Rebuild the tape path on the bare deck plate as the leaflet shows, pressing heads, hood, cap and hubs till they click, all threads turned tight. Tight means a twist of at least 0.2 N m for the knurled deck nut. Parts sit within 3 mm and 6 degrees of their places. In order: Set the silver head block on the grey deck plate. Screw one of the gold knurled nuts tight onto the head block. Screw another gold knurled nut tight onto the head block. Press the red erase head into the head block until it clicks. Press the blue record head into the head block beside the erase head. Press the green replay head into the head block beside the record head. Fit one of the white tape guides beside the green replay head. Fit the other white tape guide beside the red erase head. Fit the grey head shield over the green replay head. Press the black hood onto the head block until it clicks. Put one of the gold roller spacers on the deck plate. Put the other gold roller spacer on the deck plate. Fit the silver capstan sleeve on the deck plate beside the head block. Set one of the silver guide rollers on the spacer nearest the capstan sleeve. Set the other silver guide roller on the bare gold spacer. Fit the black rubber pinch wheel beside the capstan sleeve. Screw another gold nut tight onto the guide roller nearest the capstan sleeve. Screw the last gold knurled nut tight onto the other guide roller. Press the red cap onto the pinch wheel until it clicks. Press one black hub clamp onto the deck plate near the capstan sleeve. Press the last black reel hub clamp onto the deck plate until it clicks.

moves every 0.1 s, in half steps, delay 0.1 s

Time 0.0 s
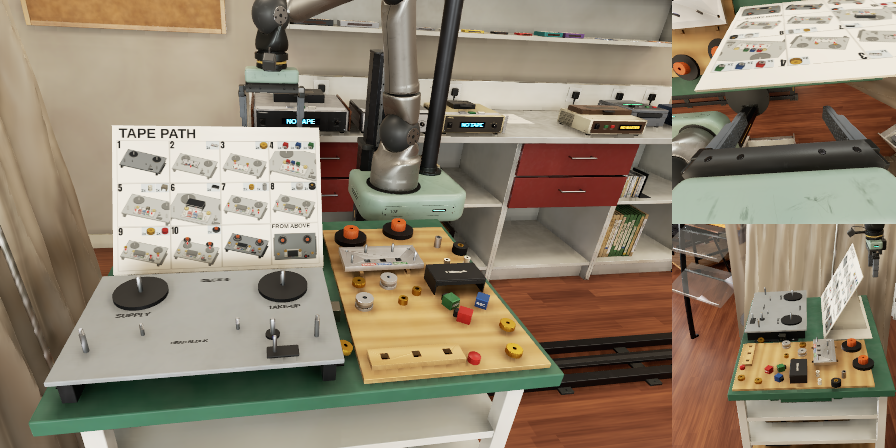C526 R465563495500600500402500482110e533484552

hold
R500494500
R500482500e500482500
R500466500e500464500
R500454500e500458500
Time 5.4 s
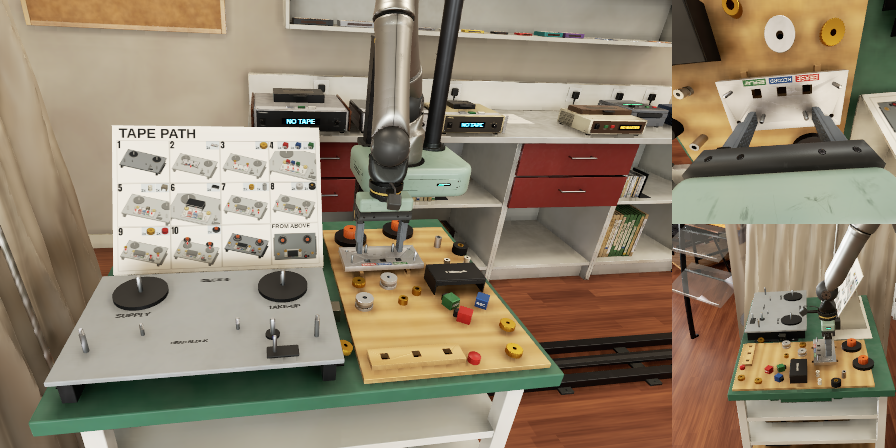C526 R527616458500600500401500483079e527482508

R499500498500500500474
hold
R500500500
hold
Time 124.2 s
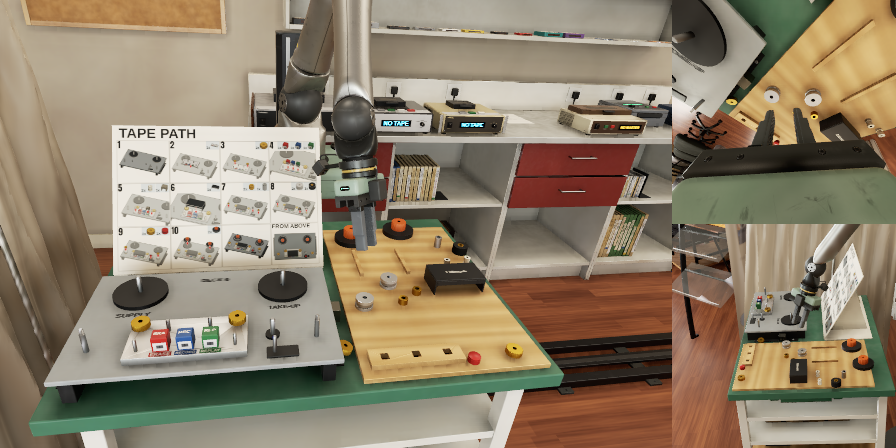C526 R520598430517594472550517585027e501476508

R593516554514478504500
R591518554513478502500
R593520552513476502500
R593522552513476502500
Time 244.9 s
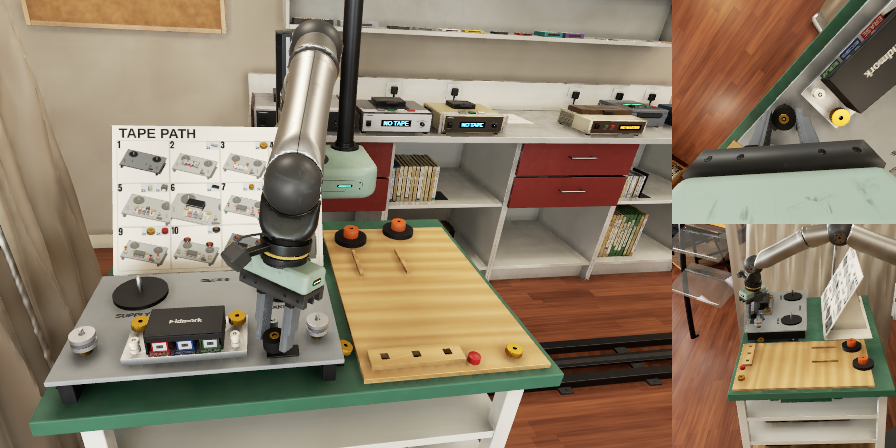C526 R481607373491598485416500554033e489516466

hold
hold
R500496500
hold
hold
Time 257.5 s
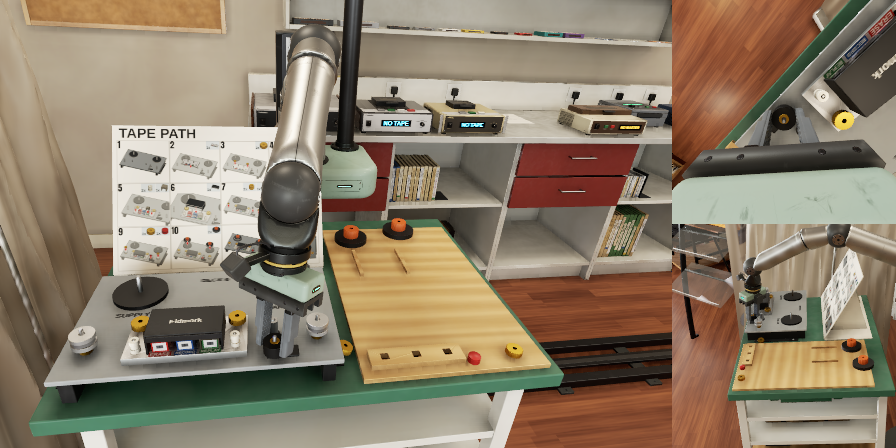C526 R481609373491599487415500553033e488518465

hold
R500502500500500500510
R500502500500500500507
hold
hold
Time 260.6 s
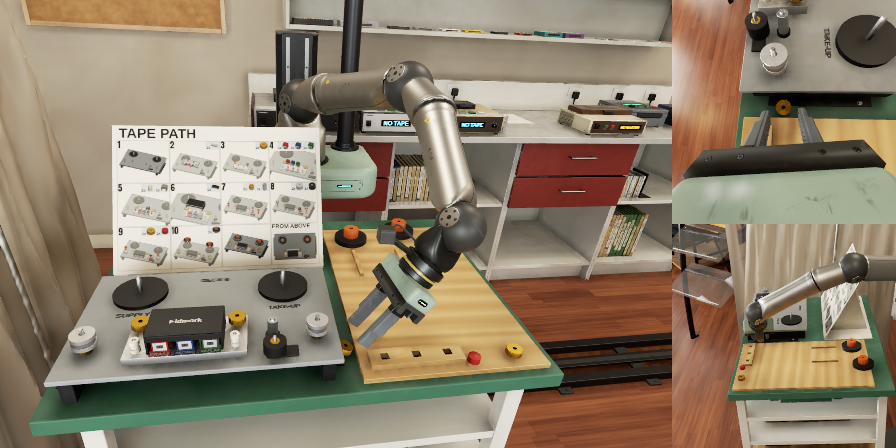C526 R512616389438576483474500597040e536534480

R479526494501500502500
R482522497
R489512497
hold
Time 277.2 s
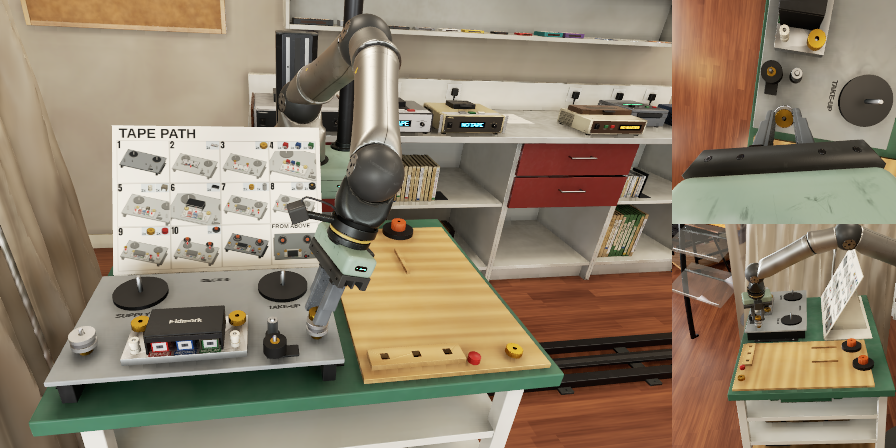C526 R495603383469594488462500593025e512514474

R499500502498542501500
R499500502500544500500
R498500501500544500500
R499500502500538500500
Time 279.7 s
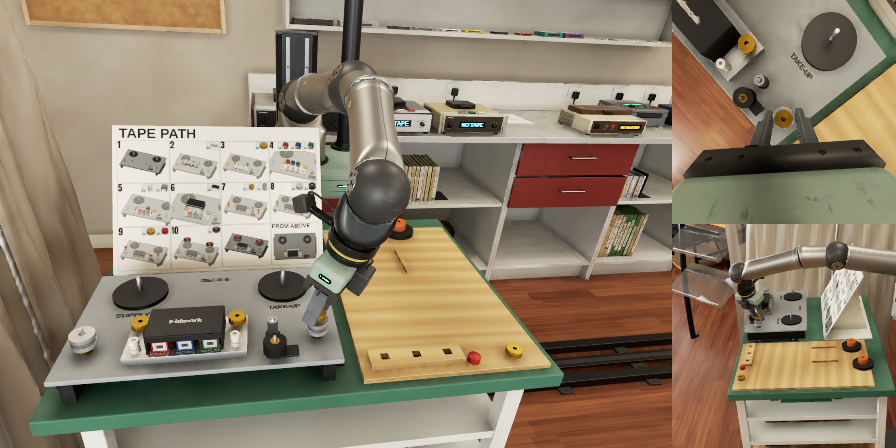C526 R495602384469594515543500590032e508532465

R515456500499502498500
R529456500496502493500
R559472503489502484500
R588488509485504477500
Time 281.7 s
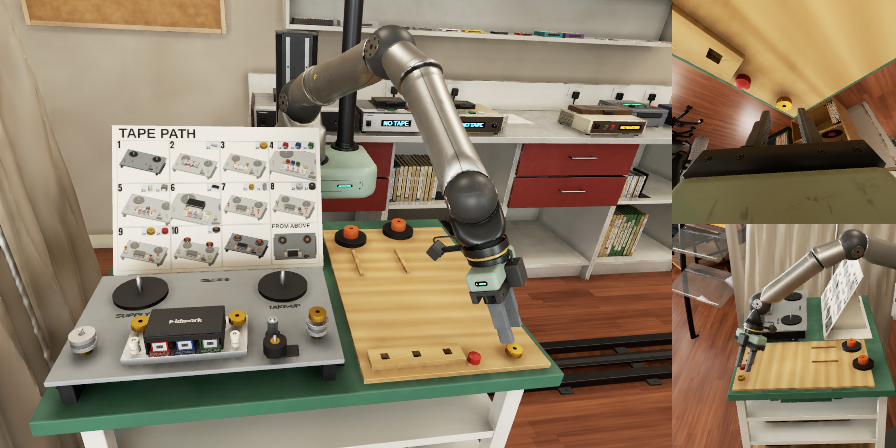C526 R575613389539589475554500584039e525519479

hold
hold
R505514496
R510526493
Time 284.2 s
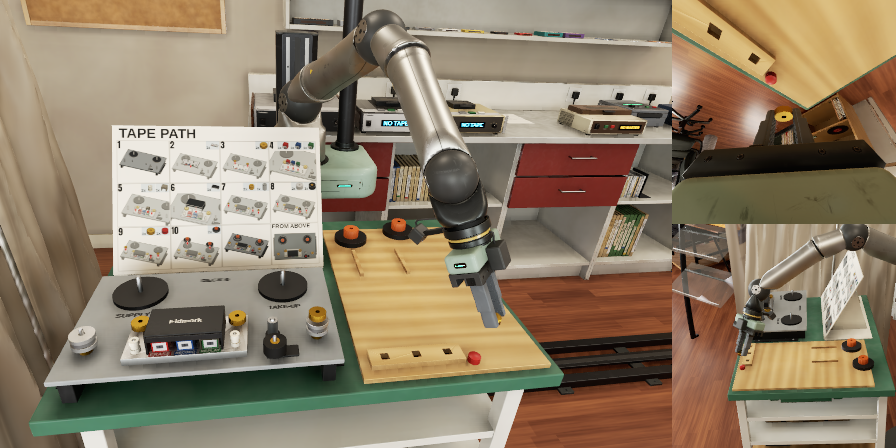C526 R562602386538588472558500582024e520511480

R398474489502510501500
R398476489500508500500
R396480487500508500500
R396482487501510502500
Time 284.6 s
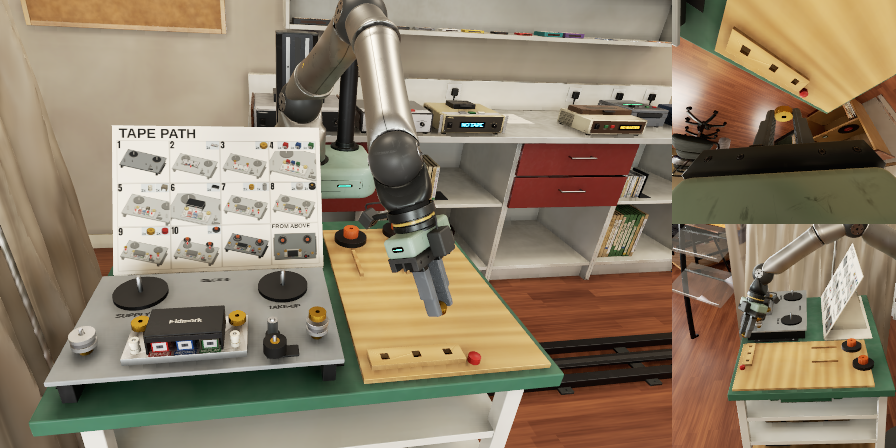C526 R539597383536589470563500577024e509503480

R396486487501510502500
R397490489500510500500
R394494488502510499500
R396496487502510499500
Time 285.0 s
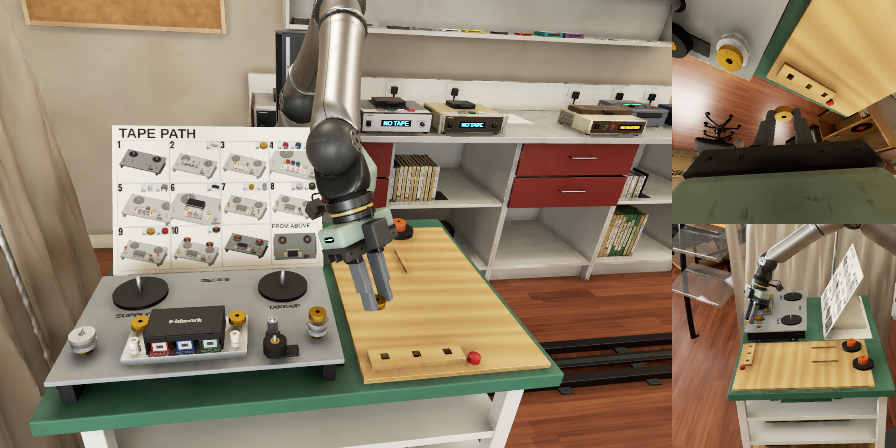C526 R516594380533589468569500572024e499499479

R396498487500510500500
R394500488500510500500
R394500488501510502500e463508488
R396500487501510502500e463510488
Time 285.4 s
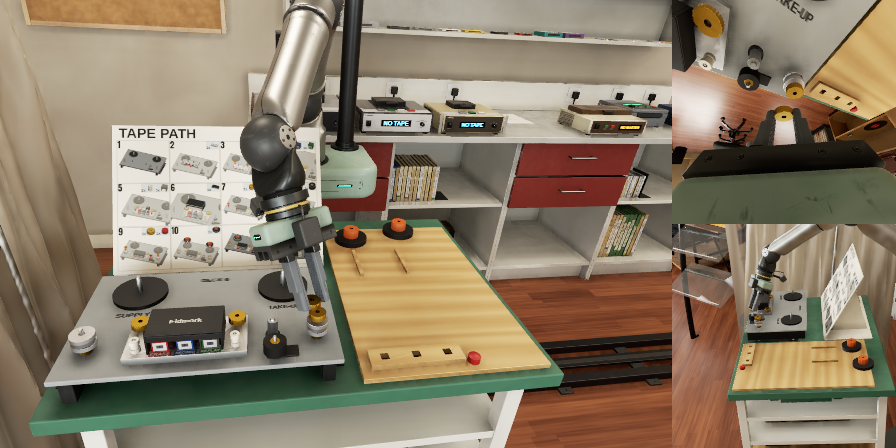C526 R492593377531589466575499566024e488499477

R397500489498508501500e457510488
R392502488498510501500
R396502487500510500500
R398500487499510498500
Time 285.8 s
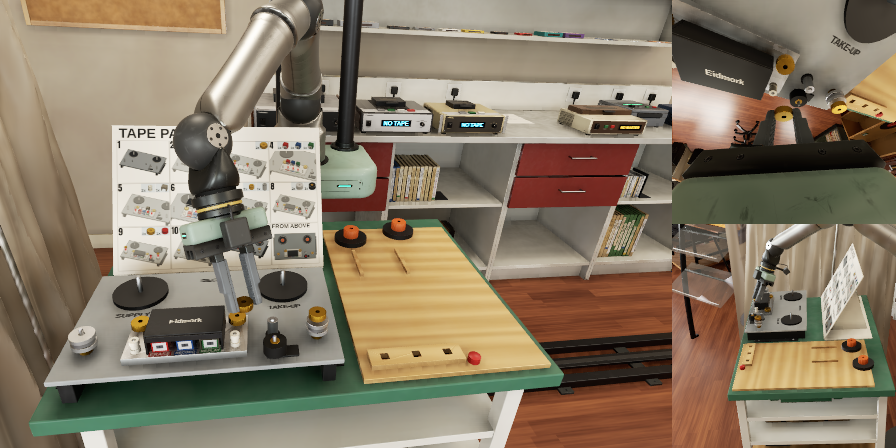C526 R469594375527589464580500561024e479501474

R394500488499510498500
R394498488498510501500
R397500489498510501500
R396500487500510500500
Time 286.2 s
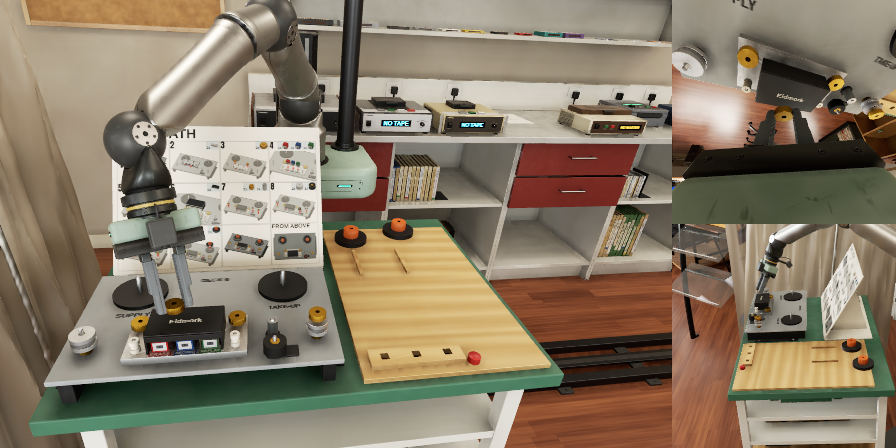C526 R442593372525589461584500554024e465508470

R394502488500510500500
R398504489498508499500
R409508489498508499500
R439520493
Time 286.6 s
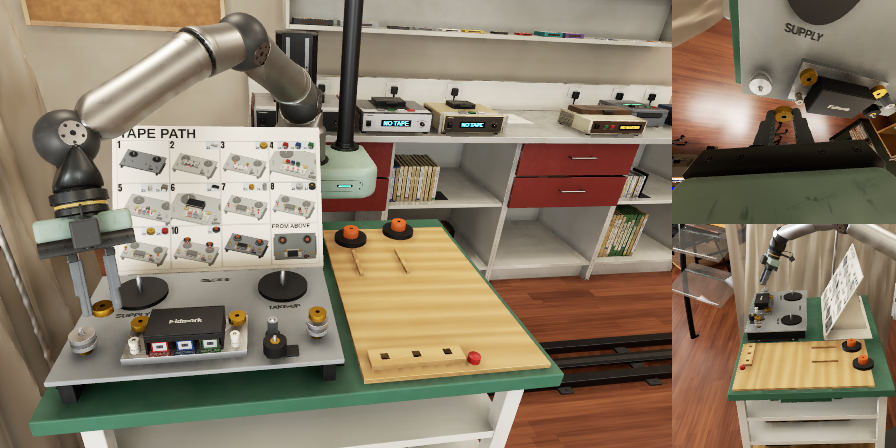C526 R422594369523588459587500549024e455516468

R472530496500504500500
R491520497
R496506499
hold
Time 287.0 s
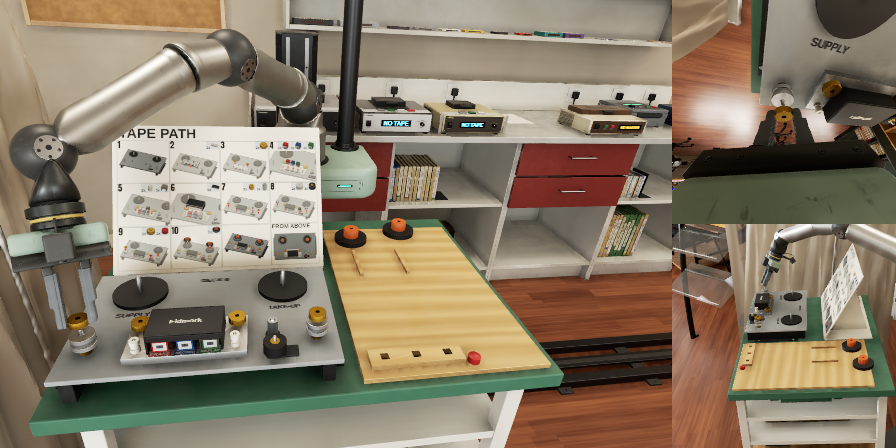C526 R416599368522588459589499546024e449522467

hold
hold
hold
R502502501499500502500
R502506501
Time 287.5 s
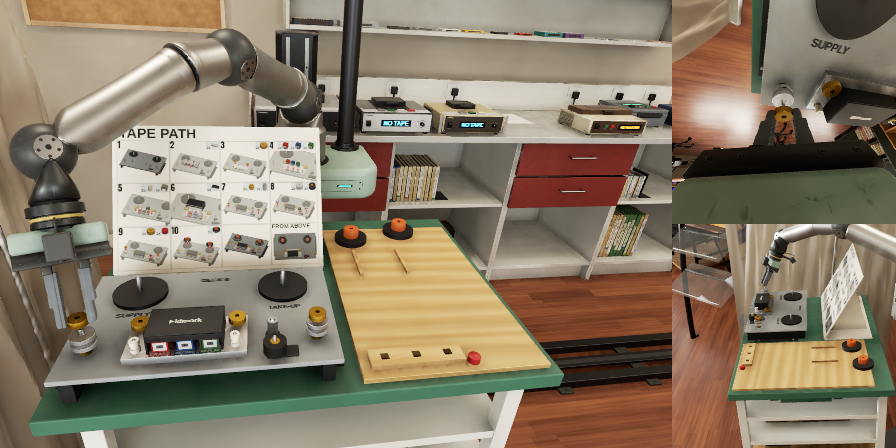C526 R416599369522588459589499546024e449522467

R500508500
R498512501
R500510500
hold
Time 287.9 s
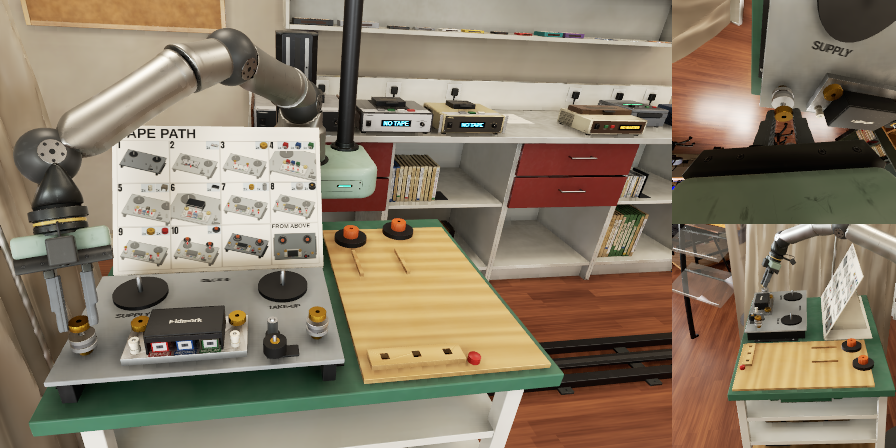C526 R416601369521588458589501546024e449522466

hold
hold
hold
R500500500500516500500
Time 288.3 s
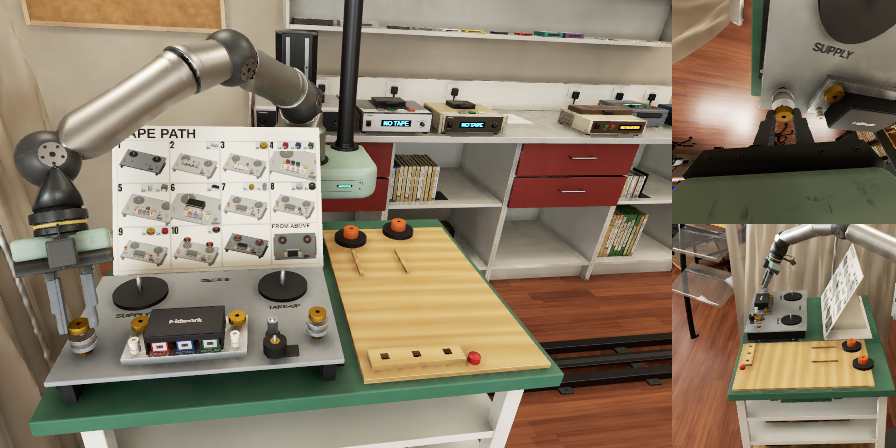C526 R416601369521588458589501546024e449522466

R500502500500532500500
R500502500500542500500
R500502500499550498500
R500502500499552498500
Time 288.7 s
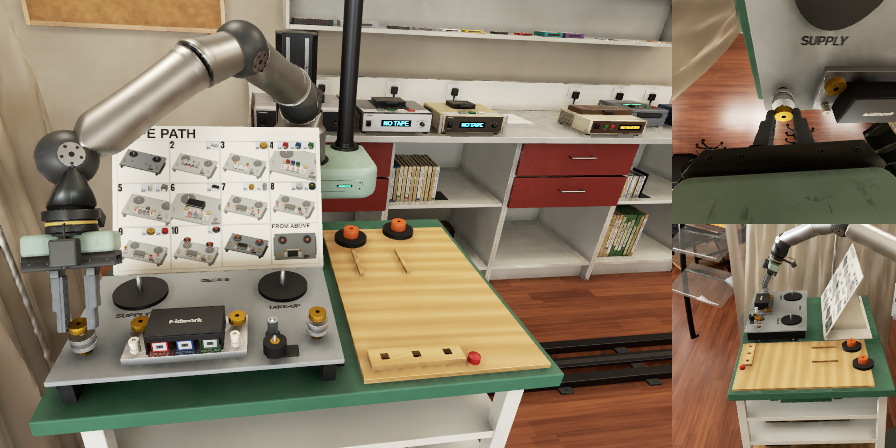C526 R415601369510588454598501522024e455518467

R500502500500552500500
R500502500500546500500
R500500500499538498500
R500496500499522498500
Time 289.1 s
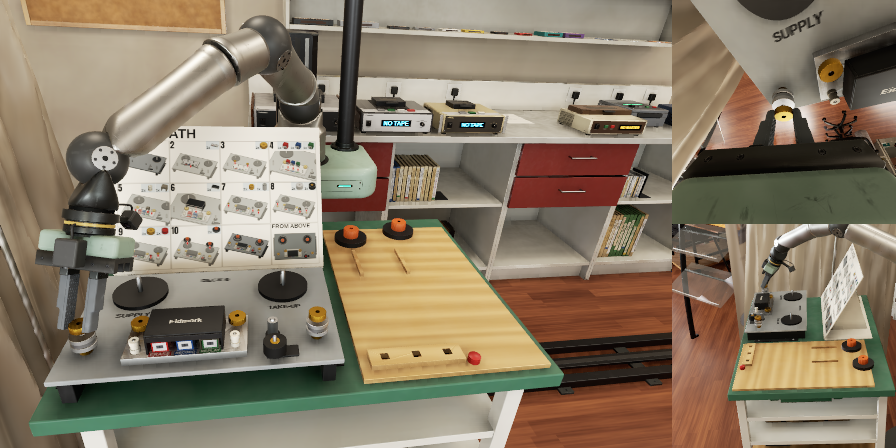C526 R415601369492588453599501485024e465516466

R502492501
R502490501
R502490501500500500500
hold
hold
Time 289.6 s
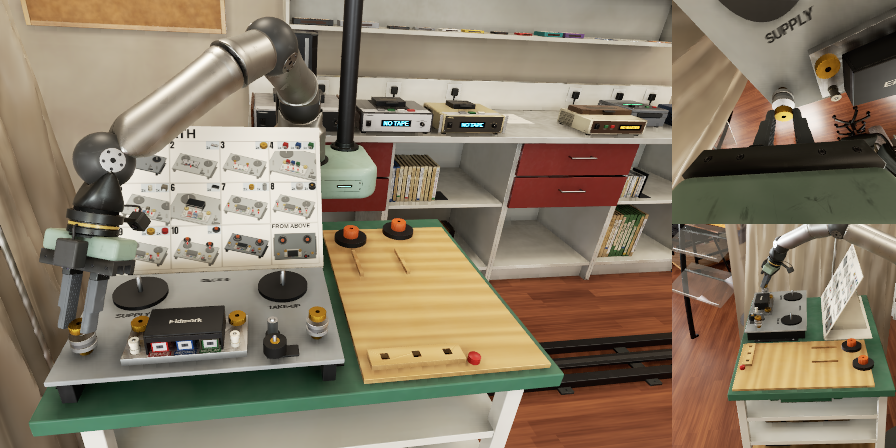C526 R415601369489588454598501478024e469516465

R502496501500500500510
R502500501
R500504500
hold
hold
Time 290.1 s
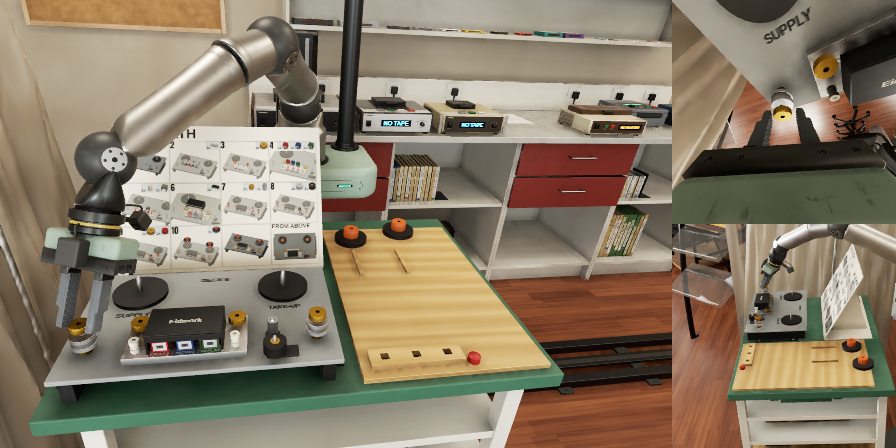C526 R415601369489588454598501478034e469516465

R501500502500500500492
hold
hold
hold
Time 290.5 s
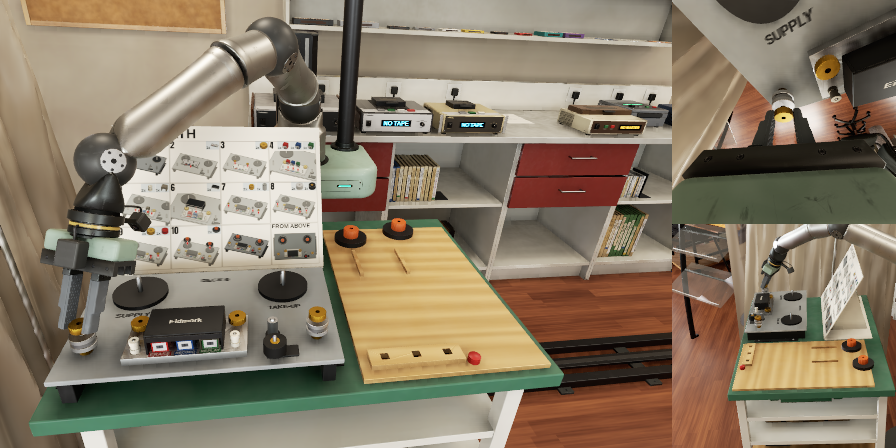C526 R415602369489588454598501478026e469517465

R500502500
R500506500
R500510500
R500512500499500498500
R500508500
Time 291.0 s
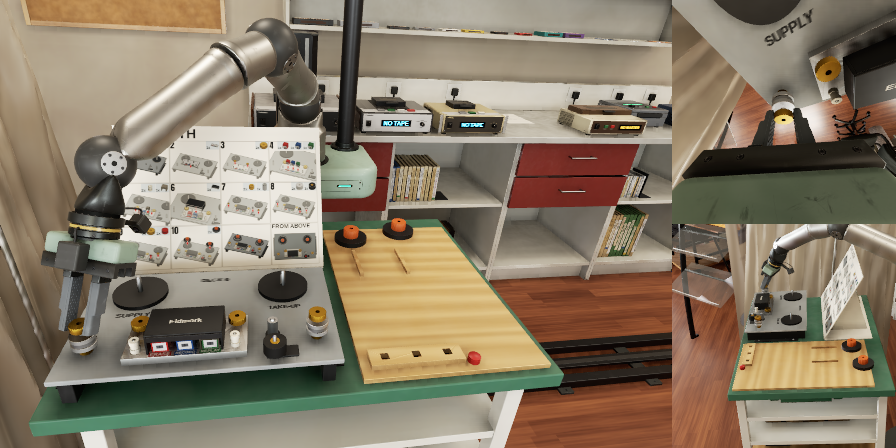C526 R415603369489588454598501478026e468517465

hold
hold
R482500489
R472494477502498499500
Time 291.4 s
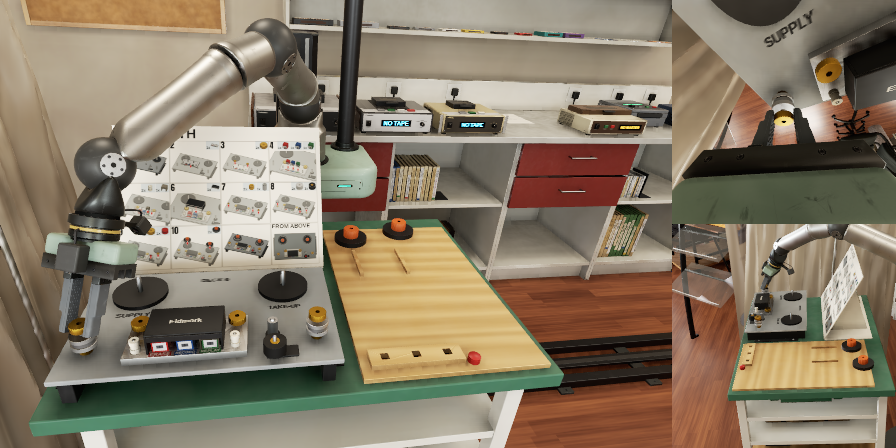C526 R415603369490588454598500478026e468517465

R499492477
R529494491499498502500
R537496520498496501500
R531498547499496498500e527450521
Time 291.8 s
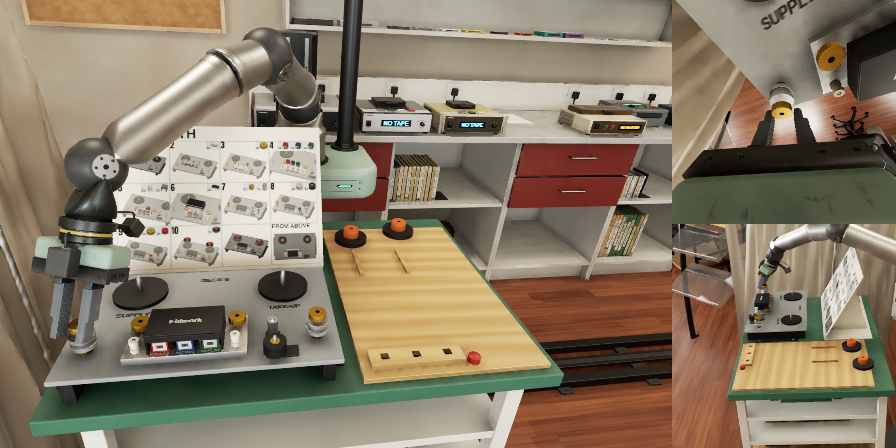C526 R415602365490588454598500480028e467520464

R502498541501494498500
R473498514501494498500
R465500479499494498500
R474500454
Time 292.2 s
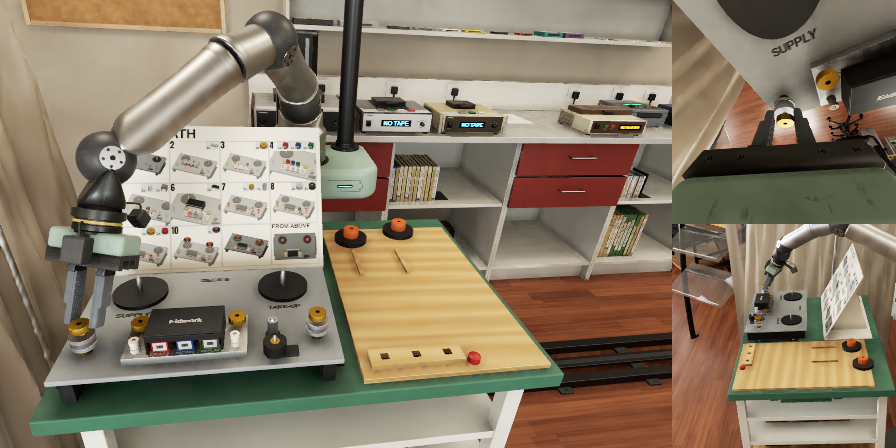C526 R415602372493588454599499484028e467514466

R503500460501498502500
R530500487
R536498523499498502500
R527498548500494500500
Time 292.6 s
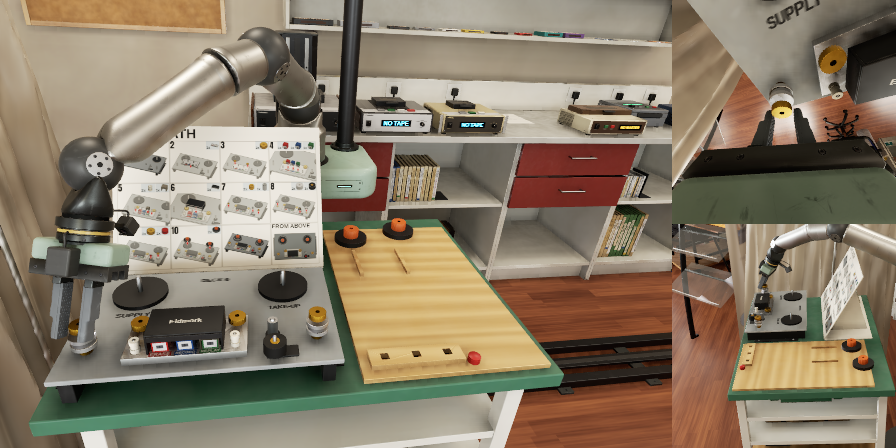C526 R415602365494588454599500486028e466520464

R500498542
R471500513501494498500
R465500475499494498500
R477500451500496500500
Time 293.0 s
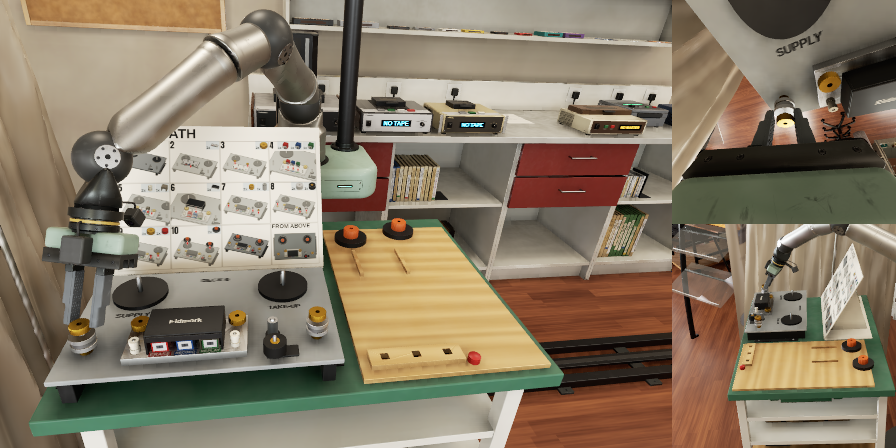C526 R415602372496588454600500490028e465514467

R505500461
R531498491499500502500
R535498525498496501500
R523500549500494500500
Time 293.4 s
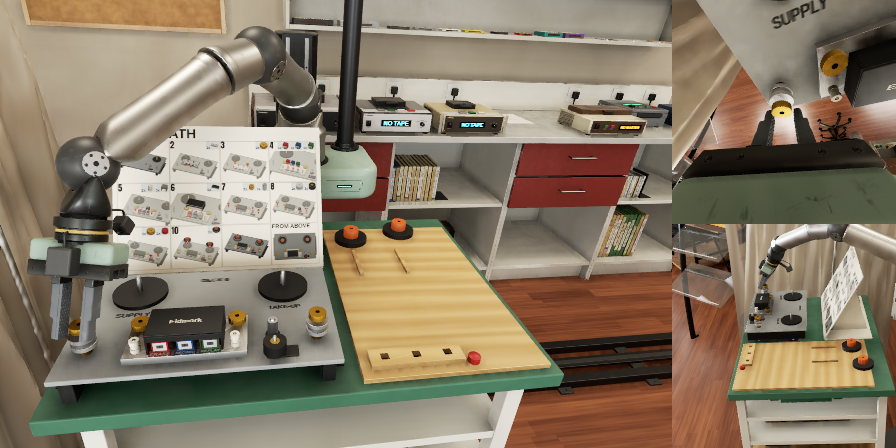C526 R415602365496588453600500492028e464520464

R498500540501494498500
R472500511501494496500
R467500474501494498500
R479500450
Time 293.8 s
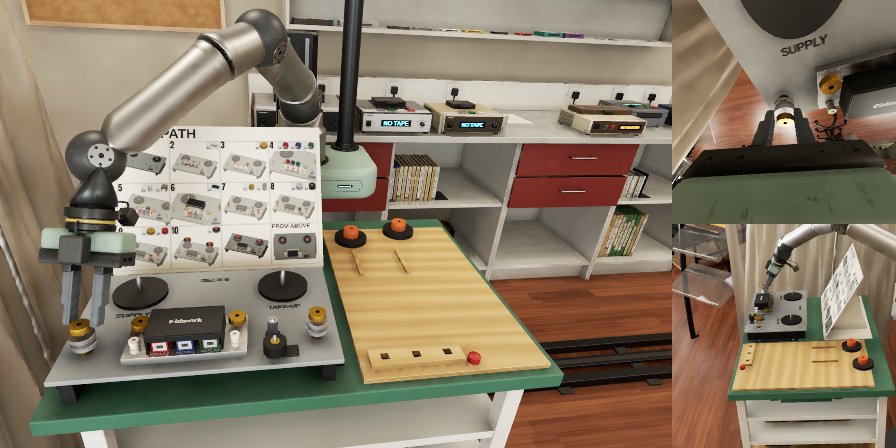C526 R415602372499588453600499497028e462514467

R508500462499498502500
R531498493
R533498528499498502500
R521500550500494500500
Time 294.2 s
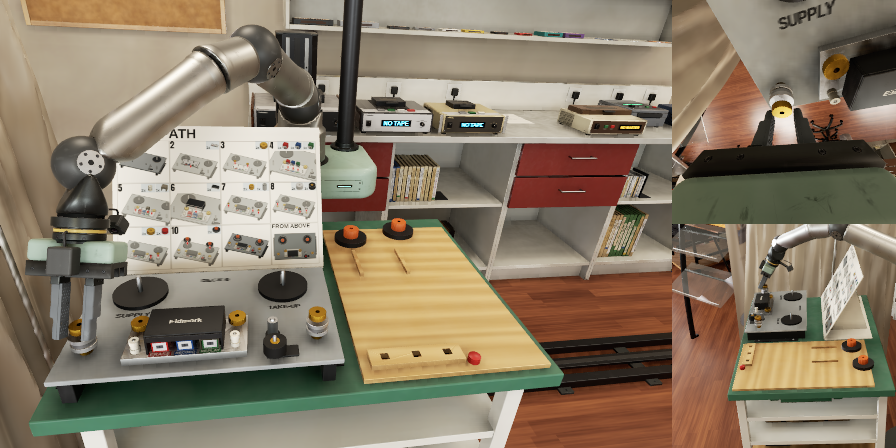C526 R416602365499588453600500499029e462519465

R495500539501494498500
R471500507501494496500
R468500470501494498500
R481498449
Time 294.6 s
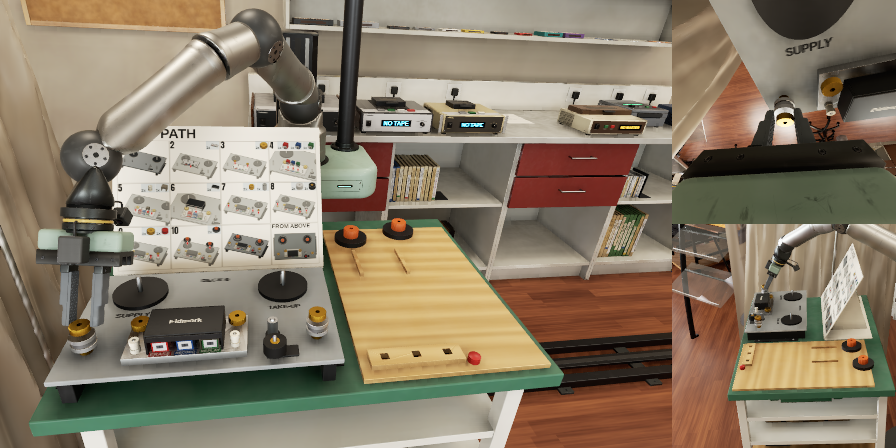C526 R415602372502588453600500504028e460514468

R510498464499500502500
R532498495499498502500
R532498530499496502500
R517500551500496500500
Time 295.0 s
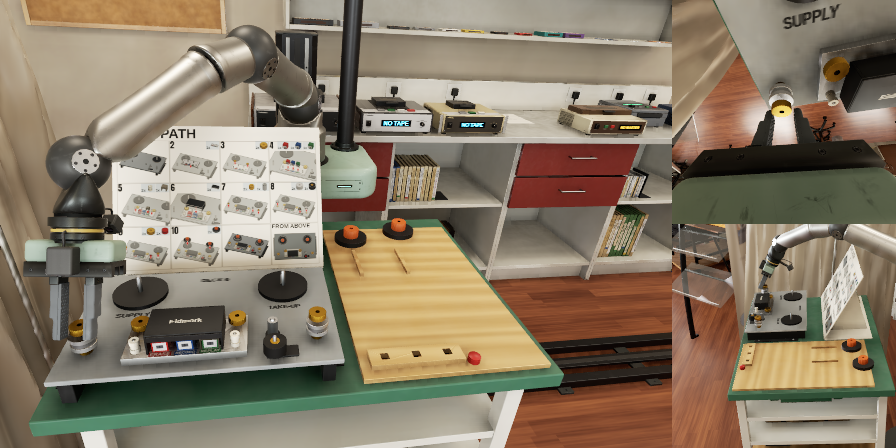C526 R416602365503588453600500506029e460520465

R493500538501494498500
R470502503
R472502469501494498500
R484500453500496500500
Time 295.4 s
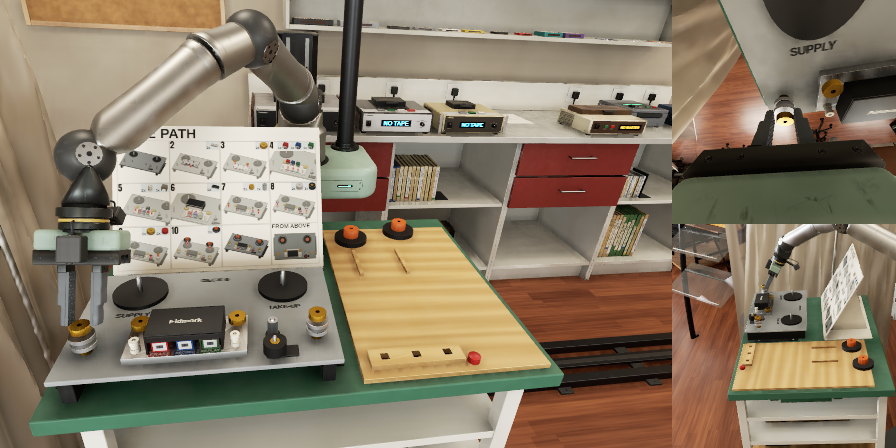C526 R415602371505588453599500510028e458515468

R511500467499498502500
R532498497
R530498531499498502500e531458512
R514500552500494500500e513454517
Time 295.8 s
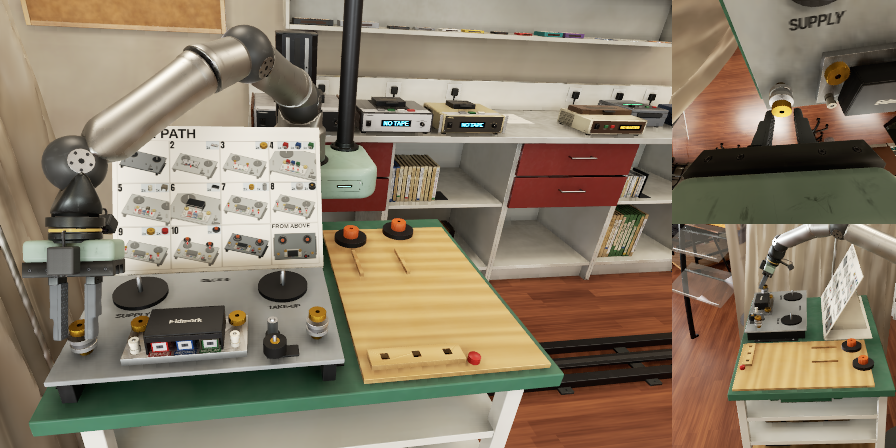C526 R416602366505588453599500512029e458519466

R490500536501494498500
R469500501501494496500
R474502468501494498500
R488500453500496500500
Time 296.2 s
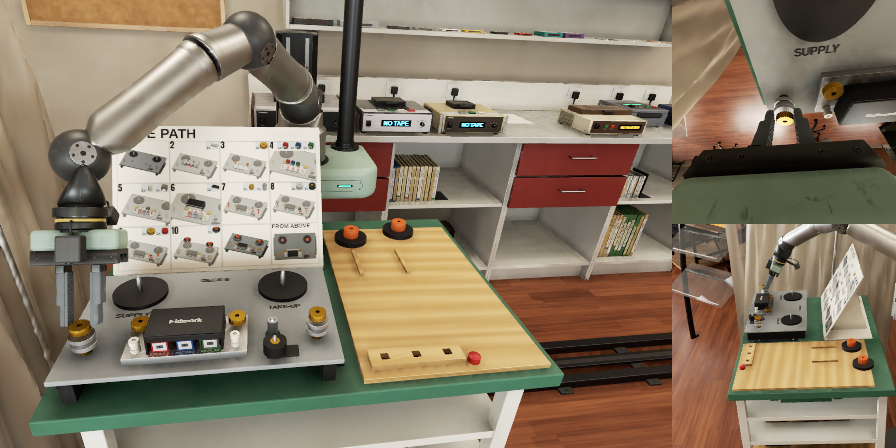C526 R414602370509588454598499518029e456519466

R514500469501498502500
R533500499
R528500531499498502500
R511500551500494500500
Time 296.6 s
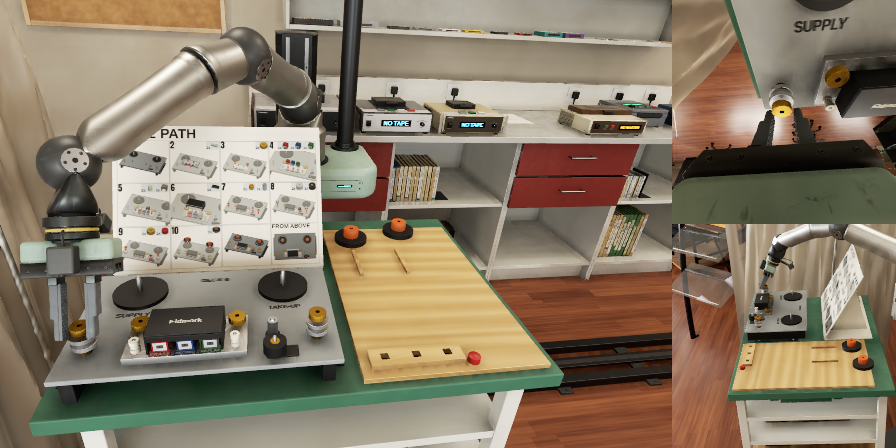C526 R416602366509588454598500519029e457520465

R488500535501494498500
R470500498501494496500
R476502468501494498500
R490500453500496500500
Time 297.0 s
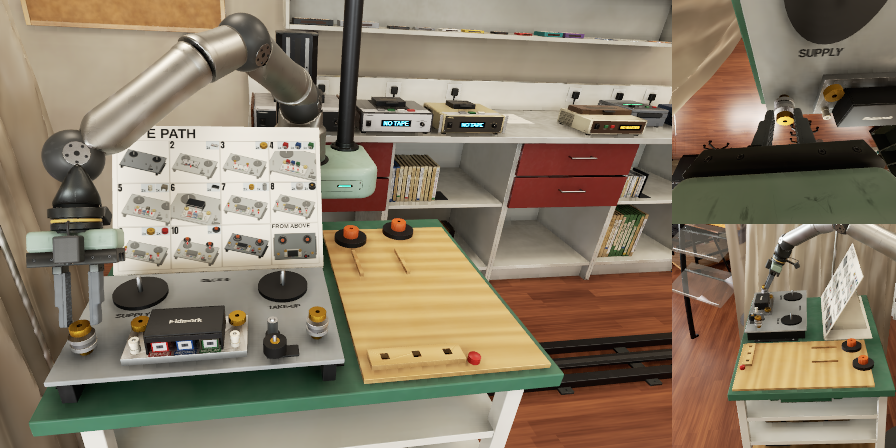C526 R414602371511588454597500523028e455517467

R516498468499498502500
R534498501
R526500532498498501500
R507502552502494499500
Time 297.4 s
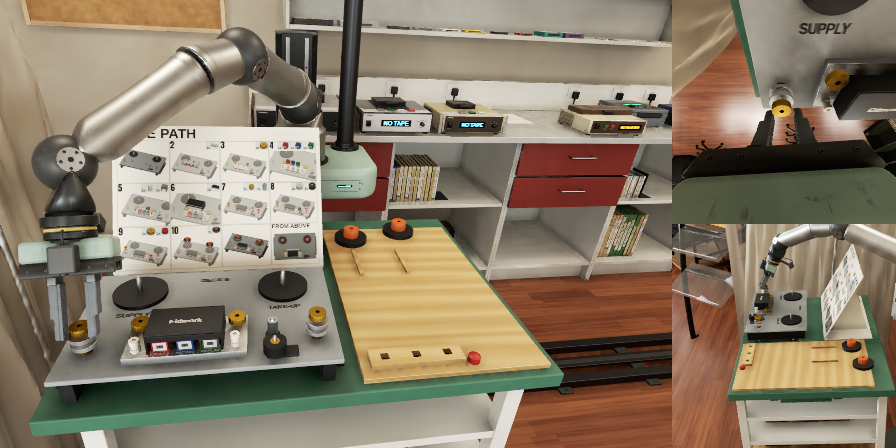C526 R417602366512588454597500525029e455520466

R480506544505494496500
R467504514505496494500
R481502485504496499500
R497500476501498502500
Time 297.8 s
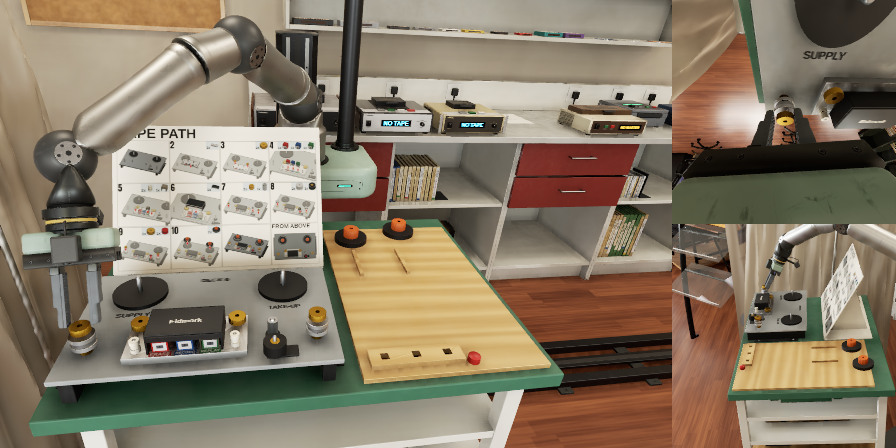C526 R414602372515588456595499531029e452519467

R501500475
hold
R491500492
hold
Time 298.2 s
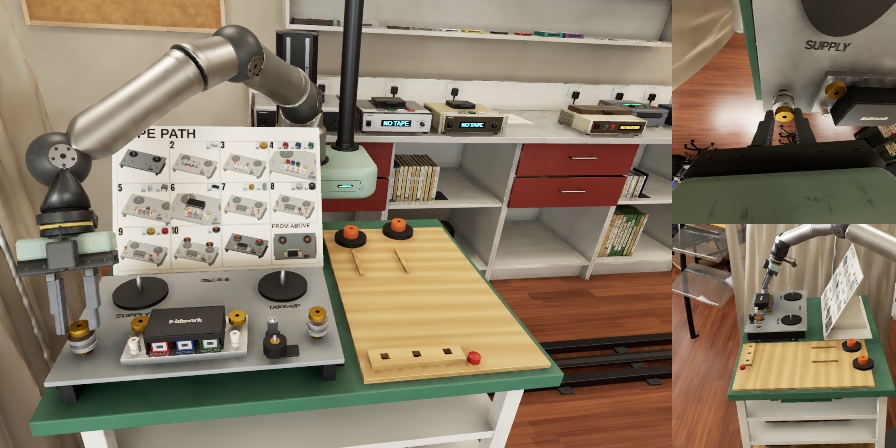C526 R415602369516589456595499532028e452521466

R489500493
R486500481
R487500470
R510500485499500502500
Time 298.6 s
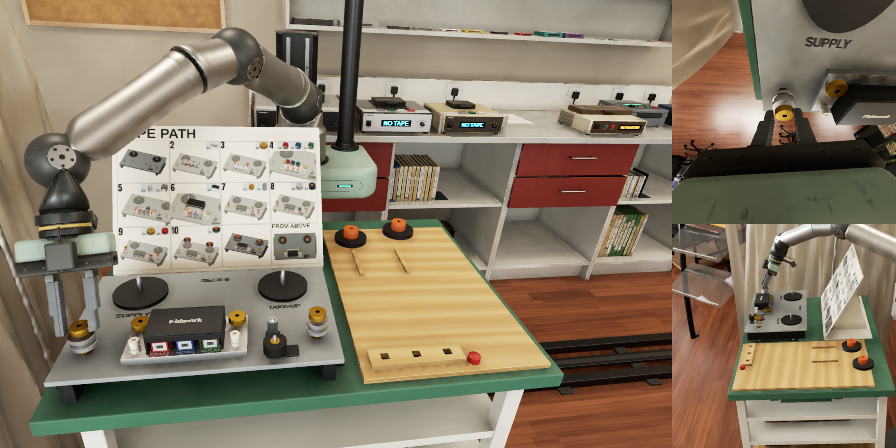C526 R415602367516589456595498532029e452523466

R528500508
R521500535499498502500
R503500551500494500500
R480500537501494498500
